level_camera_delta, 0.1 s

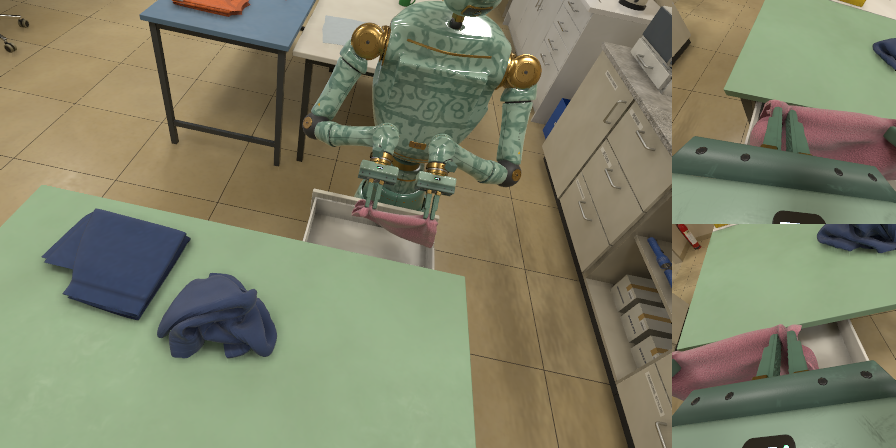R 224 839 850, -14 59 -79, -99 -1 16, 11. L 396 838 828, -12 59 -80, -99 2 17, 8. Base. Camera 1756, 10 74 67, 99 -14 0

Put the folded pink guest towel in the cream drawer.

R492519517503500500495 L491518517503500500497 B500500500
